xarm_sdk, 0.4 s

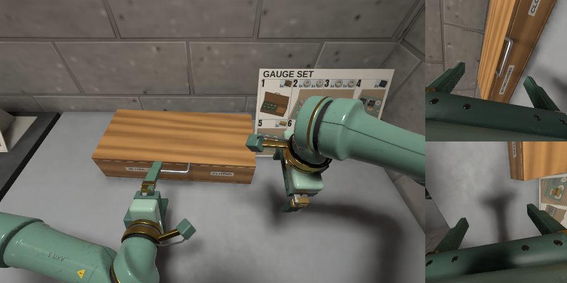R 350 -155 205, 16 -1 -99, 99 -1 16, 110. L 363 126 155, 94 -2 -33, -33 0 -94, 110. Base. Head 0 50. Camera 130 0 604, 64 0 -77, 0 -100 0
right.set_servo_cartesian([349.6, -155.2, 204.5, 170.7, 0.2, 89.1])
right.set_gripper_position(846)
left.set_servo_cartesian([363.4, 126.2, 155.2, -109.3, -0.1, -91.1])
left.set_gripper_position(850)
base.move(0.0, 0.0, 0.0)
head.move(-0.1, 49.9)

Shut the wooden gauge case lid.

right.set_servo_cartesian([345.9, -155.1, 205.9, 170.5, 0.2, 89.2])
left.set_servo_cartesian([360.0, 126.2, 156.5, -109.1, -0.1, -91.1])
base.move(-65.1, 0.0, 0.0)
